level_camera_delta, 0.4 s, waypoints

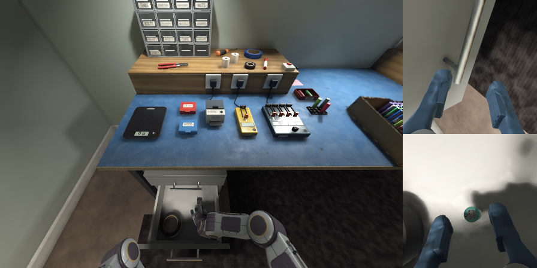R -24 838 154, -25 81 52, 90 0 43, 38. L -121 831 -103, -1 72 69, 1 69 -72, 36. Base. Head 0 50. Camera 933, 0 77 64, 100 0 0

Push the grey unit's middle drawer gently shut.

R514409484500500500500 L521511513506500500500 B500500500
